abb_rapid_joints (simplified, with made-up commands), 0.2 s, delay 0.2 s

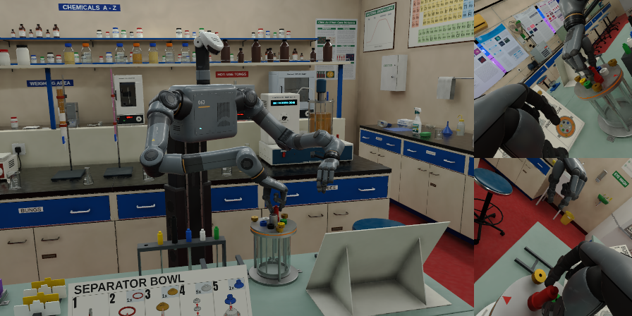R joints 30 36 -42 102 55 -59 -13, 565 -47 245, 4 3 -100, 47 88 4, 9, tips 13 29 123, 25 63 124, 6 45 63, -14 43 56. L joints 16 42 -15 100 83 -57 -44, 590 185 281, 17 -30 -94, -47 81 -35, 19, tips 16 -22 123, 26 -71 125, 6 -44 74, -13 -41 66. Torso joints 829. Base. Camera 1610 -1080 730, -76 62 -20, 63 77 -2
T_ROB_R: MoveAbsJ [30.4,36.5,-42.4,102.4,54.6,-58.7,-13.0], v10, fine, tool0;
T_ROB_R: g_MoveTo 8.6;
T_ROB_R: Set_thumb [13.2,28.9,122.7];
T_ROB_R: Set_index [24.9,62.9,124.5];
T_ROB_R: Set_middle [5.6,45.2,63.4];
T_ROB_R: Set_ring [-13.6,42.8,55.9];
T_ROB_L: MoveAbsJ [16.0,42.0,-14.6,100.2,82.8,-57.5,-44.3], v10, fine, tool0;
T_ROB_L: g_MoveTo 18.8;
T_ROB_L: Set_thumb [16.4,-21.8,123.4];
T_ROB_L: Set_index [25.7,-70.7,125.0];
T_ROB_L: Set_middle [5.6,-43.5,74.5];
T_ROB_L: Set_ring [-13.1,-40.5,66.5];
Set_torso [828.7];
Set_base [0.0,0.0,0.0];

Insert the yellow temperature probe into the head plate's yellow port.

T_ROB_R: MoveAbsJ [30.5,36.5,-42.3,102.5,54.7,-58.9,-12.9], v10, fine, tool0;
T_ROB_R: g_MoveTo 10.7;
T_ROB_R: Set_thumb [15.7,27.0,123.7];
T_ROB_R: Set_index [24.9,64.9,124.4];
T_ROB_R: Set_middle [5.6,43.2,70.4];
T_ROB_R: Set_ring [-13.5,39.5,63.7];
T_ROB_L: Set_thumb [16.5,-21.7,123.4];
T_ROB_L: Set_index [25.6,-70.8,125.0];
T_ROB_L: Set_middle [5.6,-43.7,73.7];
T_ROB_L: Set_ring [-13.3,-40.7,66.4];
Set_base [-0.1,0.0,0.0];
